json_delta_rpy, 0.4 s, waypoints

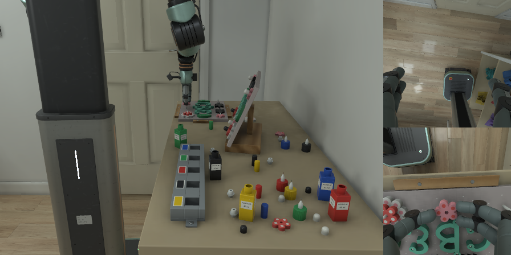R 339 -337 37, 0 0 -100, 100 -7 0, 27, tips 0 -24 130, 12 20 130, -12 20 131. L 579 187 287, 0 0 -100, 0 -100 0, 126, tips 0 75 145, 12 -74 147, -12 -74 147. Base. Camera -1062 -294 420, 94 -4 -33, -5 -100 0

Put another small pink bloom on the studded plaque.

{"right": {"position": {"x": 1.1, "y": 0.7, "z": -4.3}, "rotation": {"roll": -0.9, "pitch": 1.1, "yaw": 0.0}, "grip": 0.10, "thumb": {"thumb_x": 0.0, "thumb_y": 5.9, "thumb_z": -2.4}, "index": {"index_x": 0.0, "index_y": -4.1, "index_z": -1.8}, "middle": {"middle_x": 0.0, "middle_y": -5.0, "middle_z": -2.0}}, "left": {"position": {"x": 0.1, "y": 0.2, "z": -0.1}}}
